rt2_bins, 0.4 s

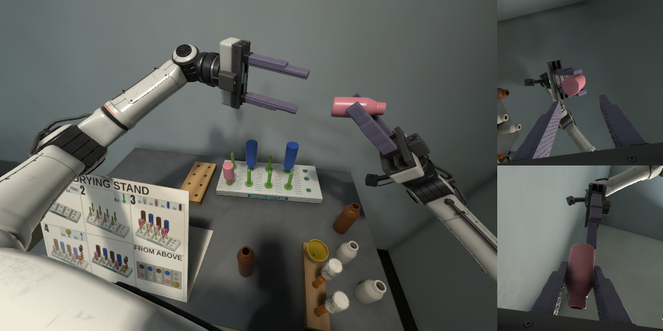R 537 -56 400, 8 80 59, -100 7 4, 39. L 525 61 416, -4 -99 -10, -3 -10 99, 62. Base. Head 20 44. Camera 147 28 561, 67 25 -70, 34 -94 0

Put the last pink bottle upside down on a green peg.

0 111 142 150 152 119 134 254 120 107 136 110 132 131 132 128 128 128 128 128
